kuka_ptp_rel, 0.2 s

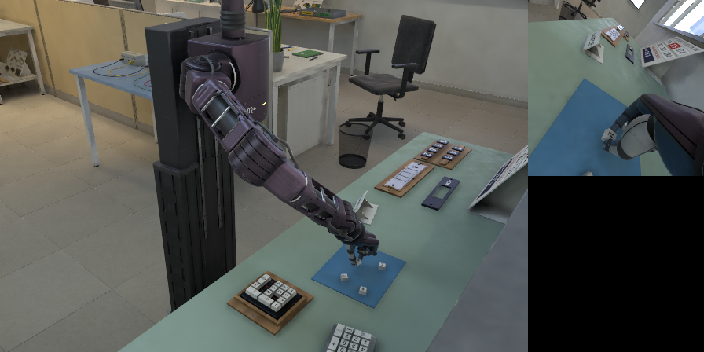R joints 78 34 -125 88 111 -12 -41, 467 -62 798, 1 3 -100, 31 95 3, 5, tips 13 27 105, 13 53 105, 5 37 60, -8 34 53, -18 34 48. Torso joints 712. Base. Camera 735 -940 1502, -47 75 -47, 85 53 1

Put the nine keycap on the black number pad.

PTP_REL {A1 0.19, A2 -0.08, A3 -0.15, A4 0.10, A5 -0.05, A6 0.06, A7 0.23}
GRIP(0.0)
